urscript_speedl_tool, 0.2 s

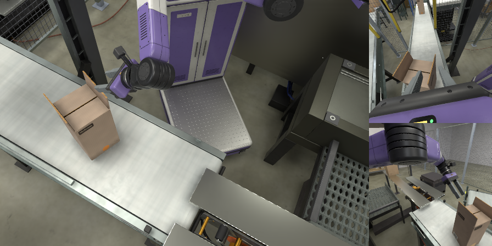R -199 741 531, -65 66 37, 43 -7 90, 50. Camera 1158, 7 88 47, 100 -8 0

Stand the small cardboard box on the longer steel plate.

speedl(in_tool([0.018, -0.012, 0.060, -0.46, -0.02, 0.55]), a=5)
rq_move(140)
